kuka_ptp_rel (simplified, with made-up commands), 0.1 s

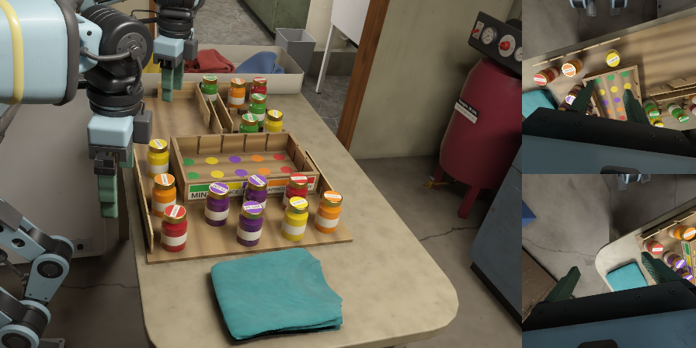R joints 17 123 31 124 124 -83 45, 379 -324 1040, 0 0 -100, 0 100 0, 110. L joints 138 25 -86 111 109 -95 75, 413 64 1009, 0 0 -100, 22 97 0, 53. Torso joints 354. Base. Camera 505 -909 1470, 10 83 -55, 99 -3 13

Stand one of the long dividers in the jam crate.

L: PTP_REL {A1 -1.06, A2 -1.01, A3 -0.12, A4 0.17, A5 -1.01, A6 0.41, A7 -2.78}
L: GRIP(13.8)
